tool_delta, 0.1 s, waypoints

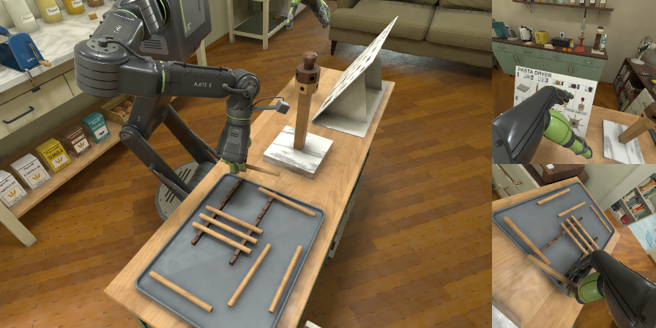R -28 573 585, 5 95 30, -31 30 -90, 7, tips 15 34 125, 23 57 126, 6 57 125, -10 43 57, -22 42 51. L 182 344 979, 1 76 -65, -100 1 -1, 96, tips 15 12 123, 21 -106 124, 4 -106 125, -13 -107 122, -28 -104 102. Base. Camera 1486, -2 70 72, 100 3 0

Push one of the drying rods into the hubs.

R492477504503495491493t501509498i499495498m500497498r500499501l500500500 L499499500500500500500 B500500500
